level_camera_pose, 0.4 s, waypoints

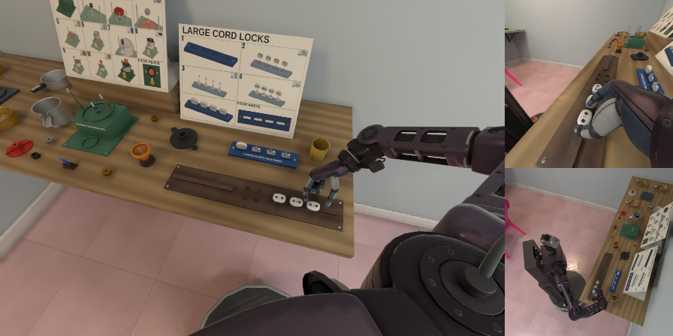R 168 510 257, -16 77 -62, -97 0 25, 25, tips 13 13 104, 12 65 105, 6 37 62, -8 33 56, -18 33 50. Base. Head -22 54. Camera 551, 0 81 58, 100 0 0
R542628314484577438403500525025t500500500i500500500m500500500r500500500l500500500 B500500500 E500500

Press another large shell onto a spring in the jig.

R542631314484577438403500525025t499500500m500500499r500500499l500501499
